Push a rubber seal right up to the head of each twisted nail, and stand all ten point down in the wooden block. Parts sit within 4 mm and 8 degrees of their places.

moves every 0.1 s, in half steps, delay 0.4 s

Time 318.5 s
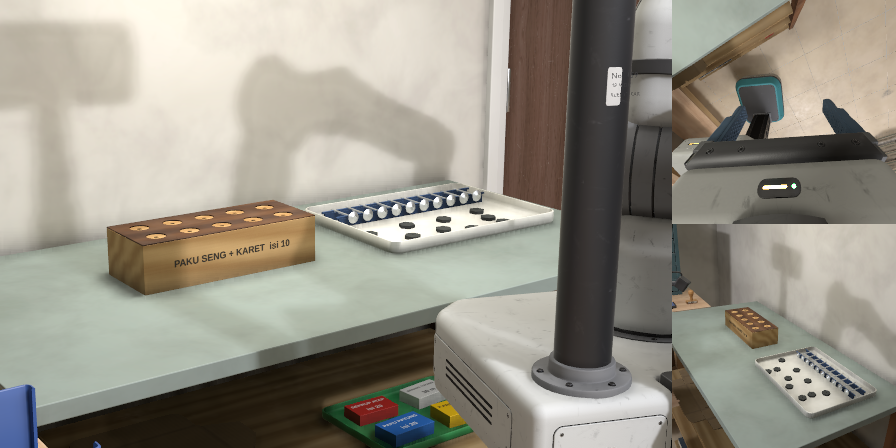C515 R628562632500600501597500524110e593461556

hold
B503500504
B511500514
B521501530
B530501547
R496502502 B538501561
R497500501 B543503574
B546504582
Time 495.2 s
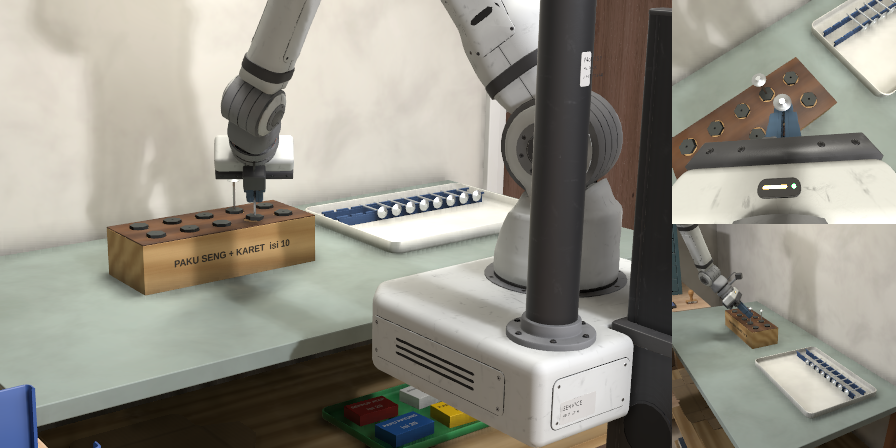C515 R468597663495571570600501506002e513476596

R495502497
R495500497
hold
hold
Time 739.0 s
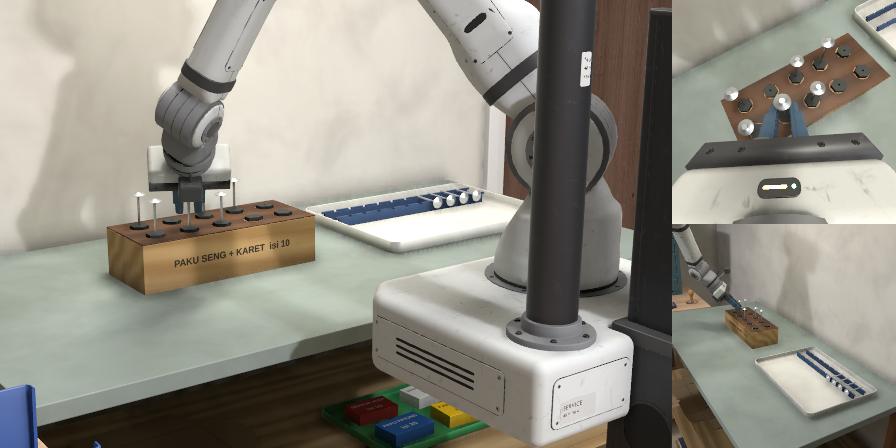C515 R445596645488570570599501515015e505479585

R501480494467500494500
R500480498465500493500
R497482503465500493500
R498488510465500493500
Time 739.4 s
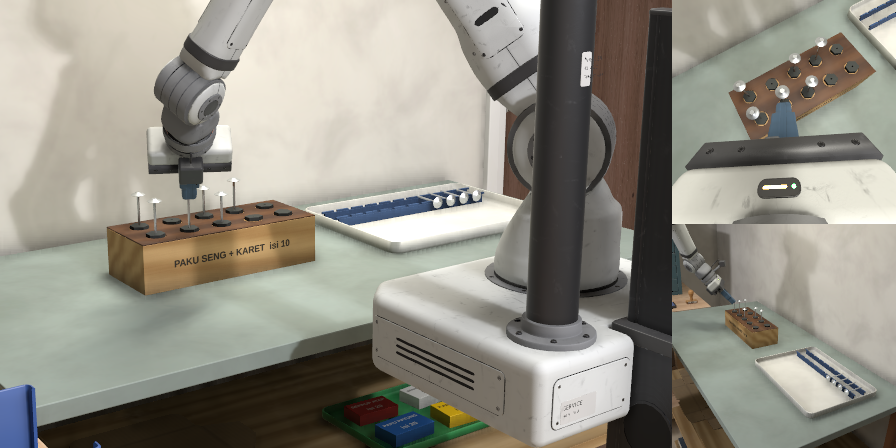C515 R446589639490577564599500516000e512473583

R497496514465500493500
R496500516464500495500
R496504516464500495500
R494504515464500495500
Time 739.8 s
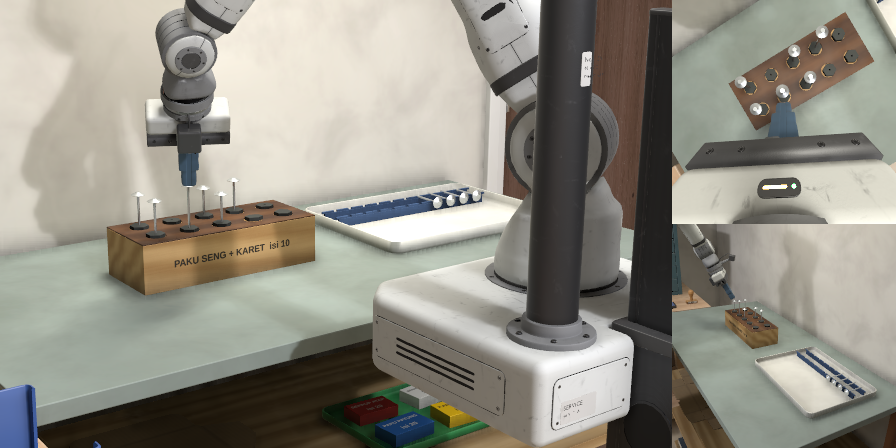C515 R446585639494590542599500515000e515472587

R495506513467500494500
R495504513472500495500
R498500508484500498500
hold
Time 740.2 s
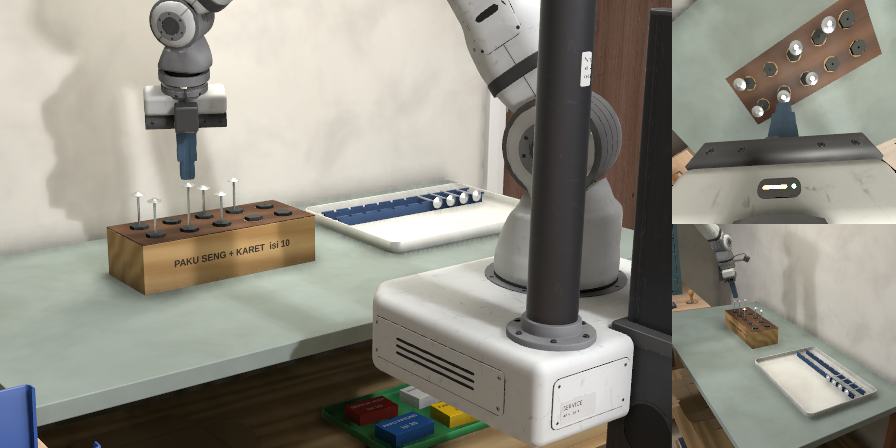C515 R445585643498599517599500515000e513476596

hold
R500500498500500500500
R500502500
R501506502
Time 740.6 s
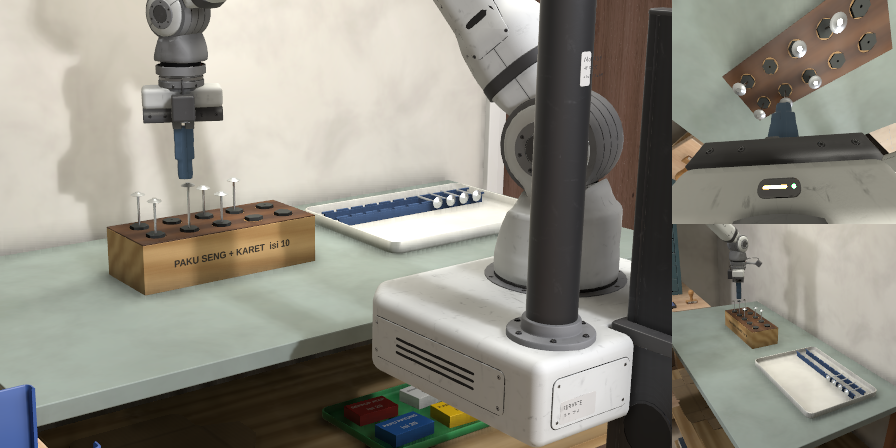C515 R444585645500600500599500515000e511479601

R503508503
R503508503
R502506500
R500510500
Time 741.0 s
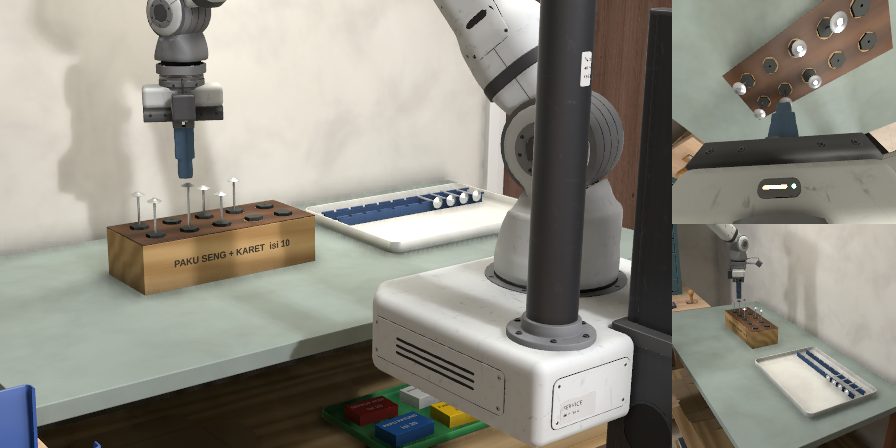C515 R444586645500600500599500515000e511479601

R500518500
R500526500
R500534500
R500538500499500498500
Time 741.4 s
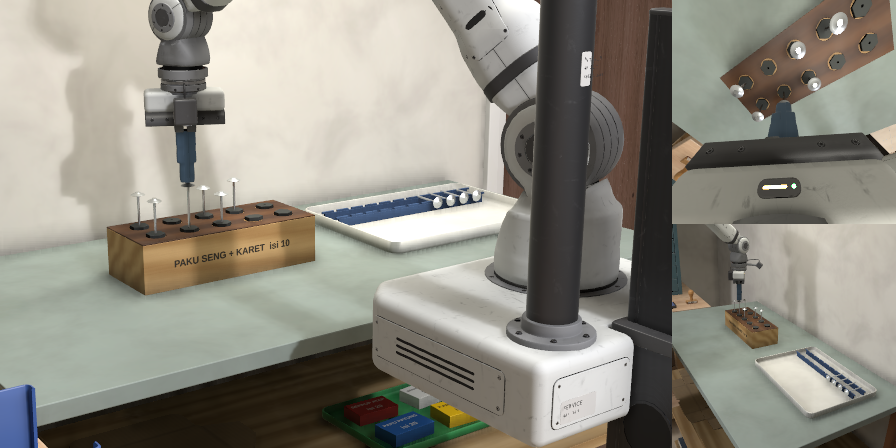C515 R445587645500600500599500515000e511480601

R502542500
R502544499
R502544499
R502546499
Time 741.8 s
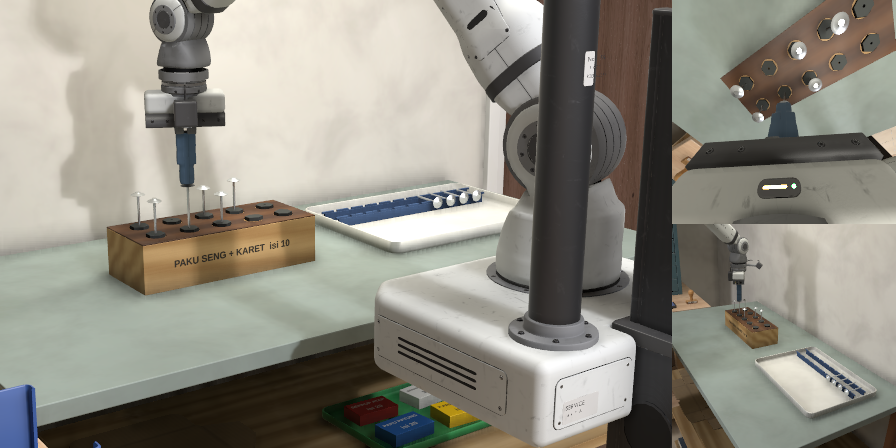C515 R445588646499600501599501515000e510480602

R502546500
R502546500
R500546500
R500548500
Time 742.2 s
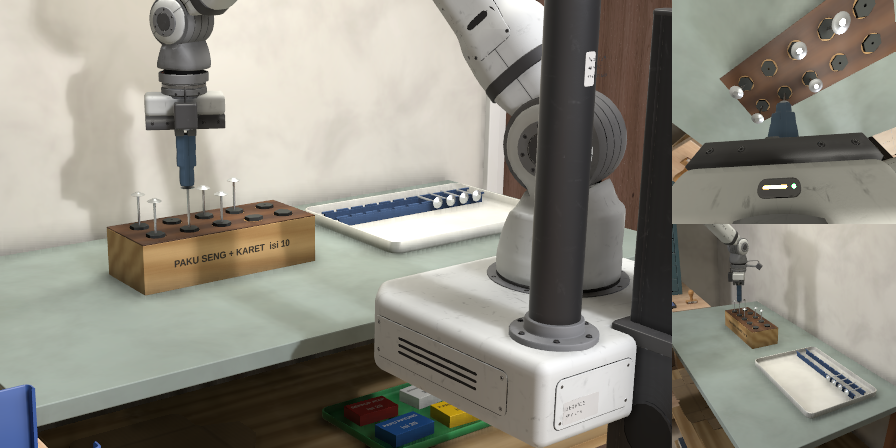C515 R445589646499600501599501515000e510480602

R502550500
R502550500
R502550500
R500550500
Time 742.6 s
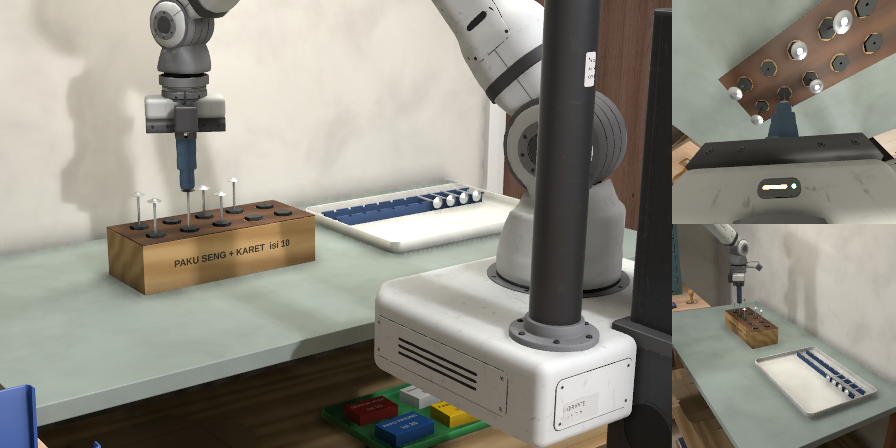C515 R445590646499600501599501515000e509481602

hold
hold
hold
hold
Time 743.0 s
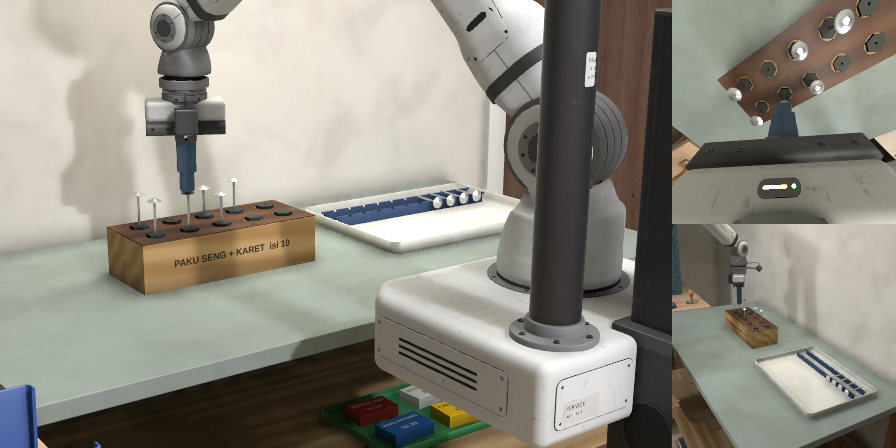C515 R445591646499600501599501515000e509481602

hold
R502542500
hold
R502536500
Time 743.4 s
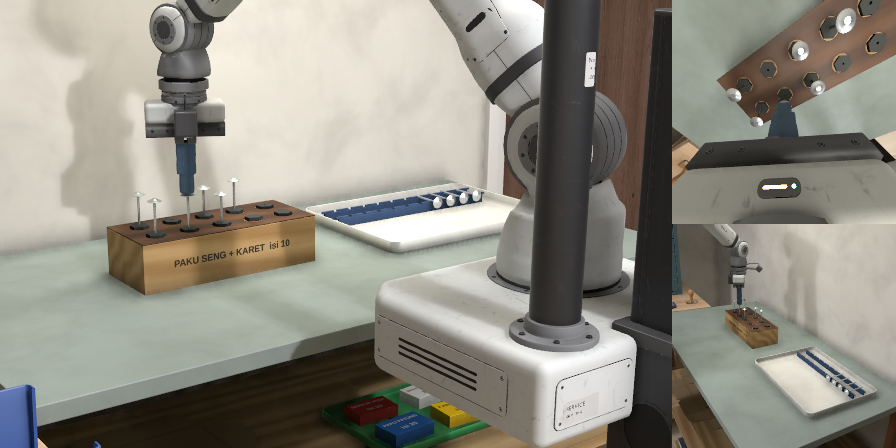C515 R445591646499600501599501515000e509481602

R502520500
R502500500497504497518
R507476506496514499500
R517458515494524500500
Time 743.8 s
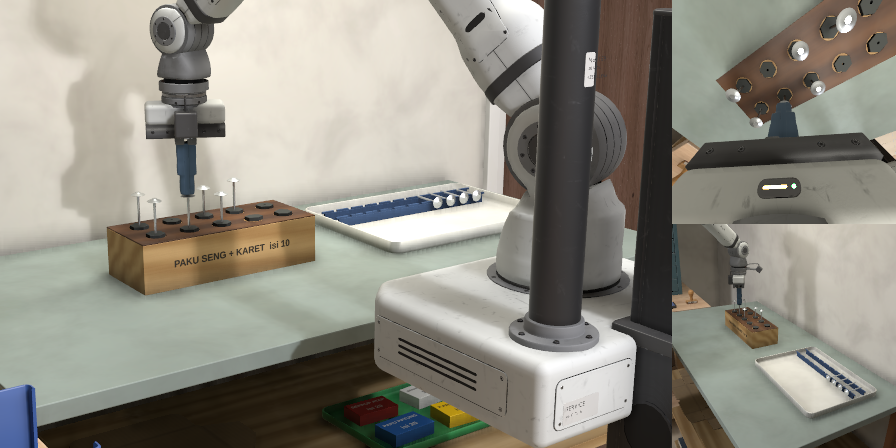C515 R445592646499600501599501515000e509481602

R532464527491532502500
R540486539489534501500
R545498544490536500500
R545500542490536500500
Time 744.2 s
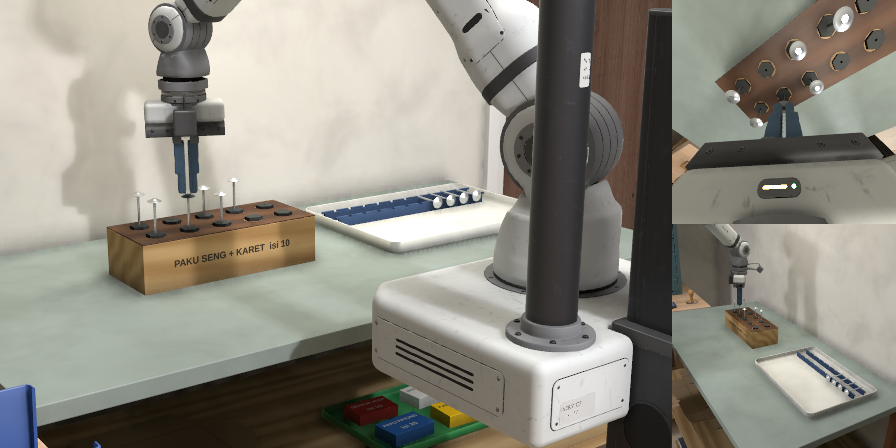C515 R446588646500600498600500509014e512480603

R545500542489534501500
R545500544491534504500
R545500544491536504500
R545500542491536504500
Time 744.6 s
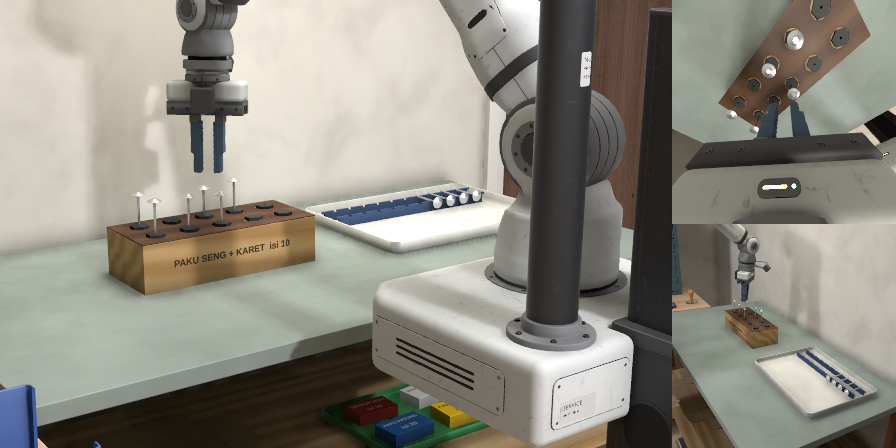C515 R454585655498600491598500483018e517479608

R543500544491536504500
R543502544493536504500
R543500544493534504500
R545500544492534506500
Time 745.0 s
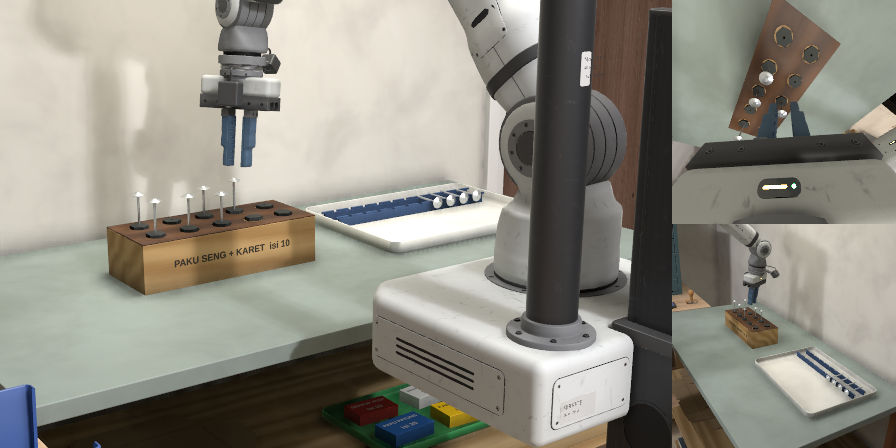C515 R464585664492598484590500457018e522479614

R542500546492536506500
R542500546494536507500
R542500546496536509500
R542502546496536509500
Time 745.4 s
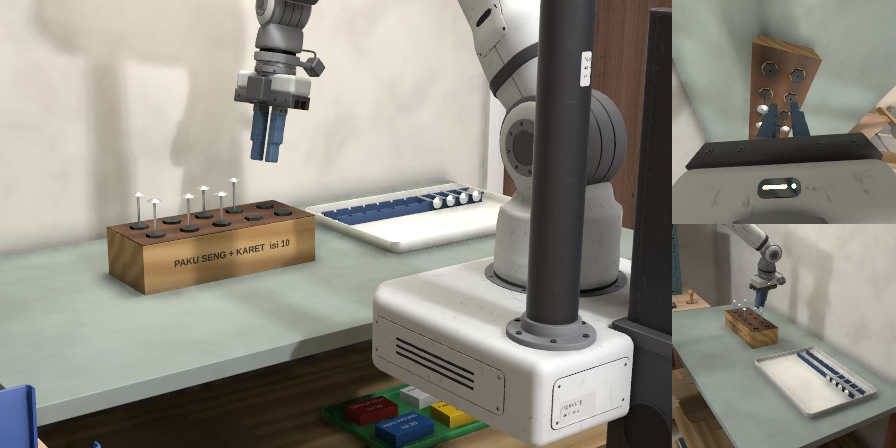C515 R474585674484597481576500435018e528480619

R542506546494534509500
R542508548494534509500
R542508548496536509500
R542508548498536508500
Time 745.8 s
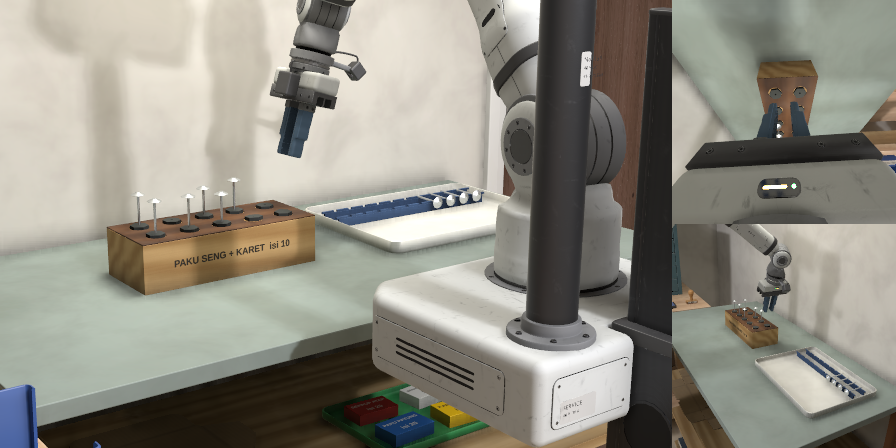C515 R483585684473595483556501417018e535480624

R542512548500534508500
R542514548500534510500
R542514548500536510500
R542512548500536510500
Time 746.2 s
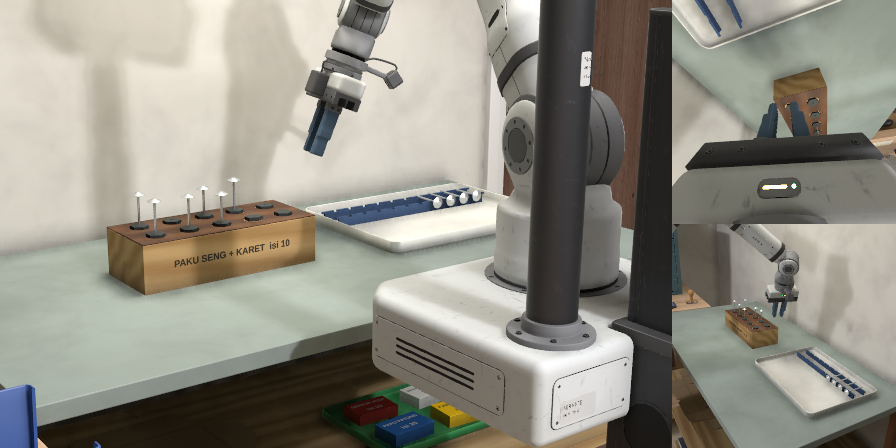C515 R492586694462592487532500405018e541482628

R542512548500536510500
R544514548501536511500
R546514549502536509500
R543512550504536509500
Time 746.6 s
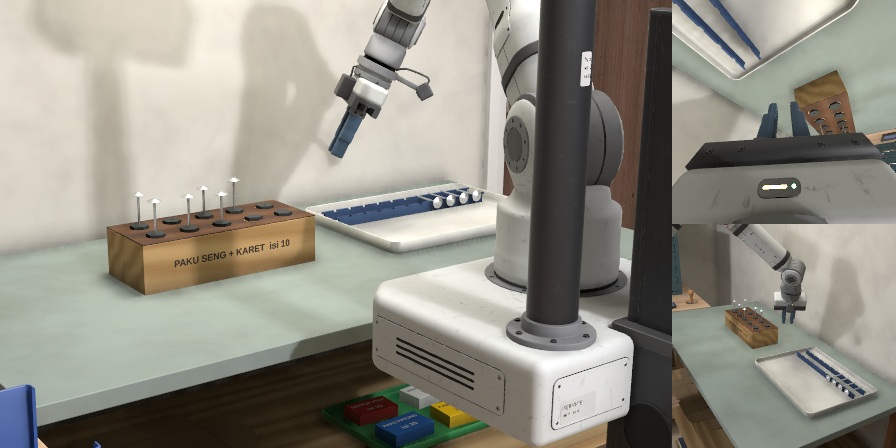C515 R501589705454589498506501400018e547484632

R543512550504534509500
R545514551504534509500
R545512551504536509500
R546512549504536509500
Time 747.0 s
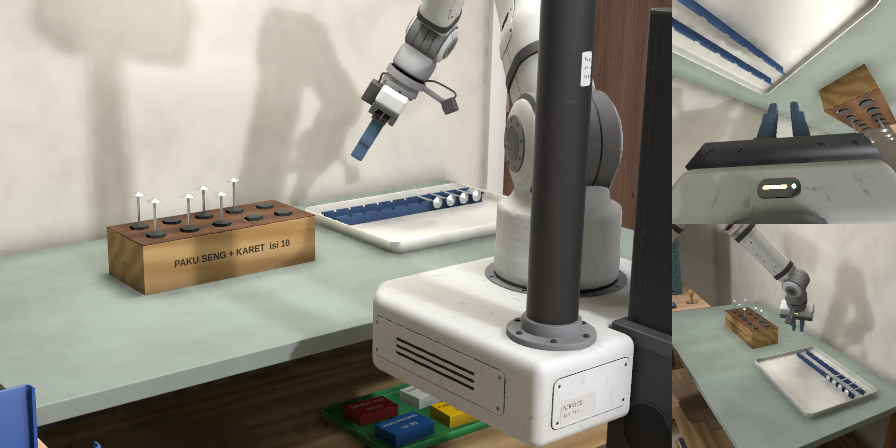C515 R511592715448585511479500402018e553486636

R546512549506536510500
R545512551508536508500
R547512551509536506500
R547514549507536506500
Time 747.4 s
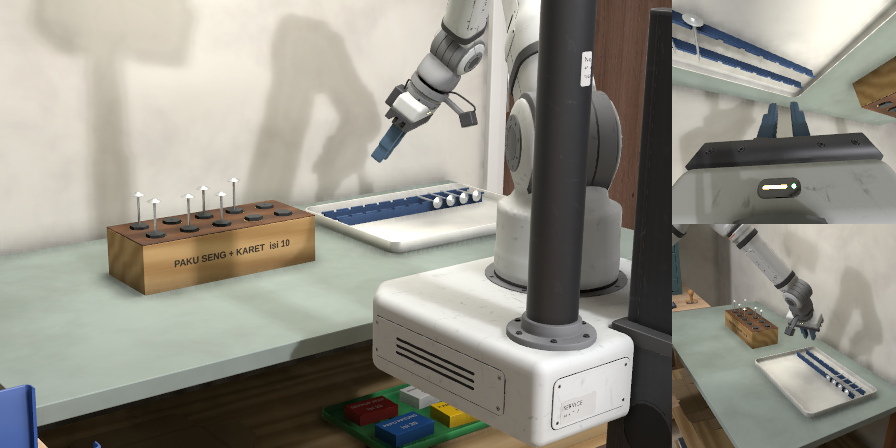C515 R520595726447581527454500411018e558489639

R546520549506536508500
R544526546508532508500
R538542538507524506500
R528552530503516503500
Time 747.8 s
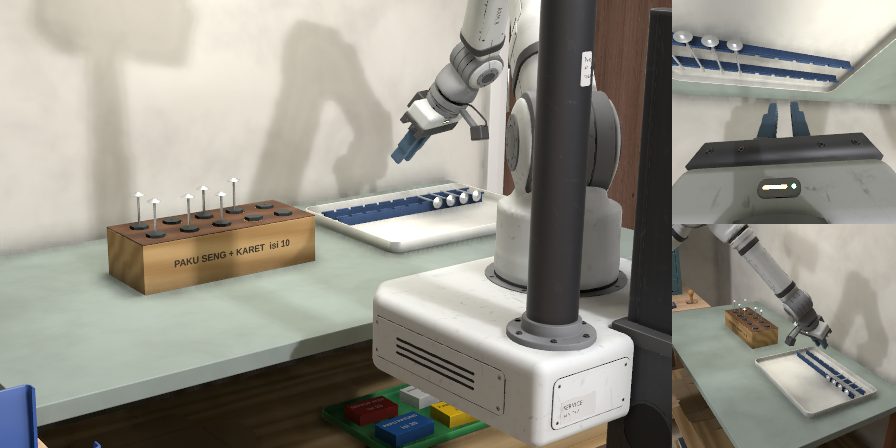C515 R530598737452576545432501427018e561492642

R515550516
R507536506
R502518500
hold
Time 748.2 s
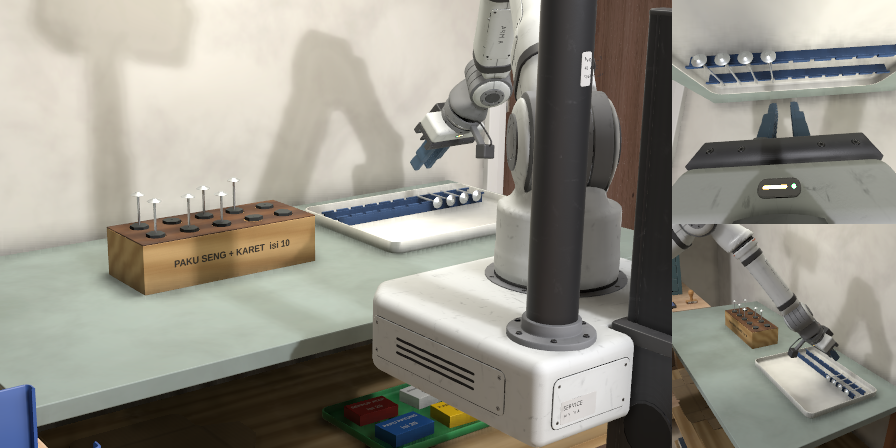C515 R539605746459571557418500442018e563499647

hold
hold
hold
R500516500
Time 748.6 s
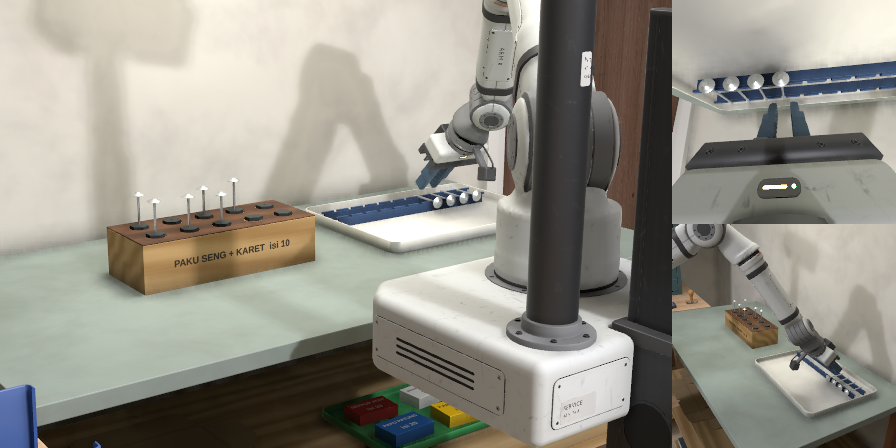C515 R541612748460571558417500444018e563502650

R502532500502502500500
R502534500
R500524500
R500514498
R500510498
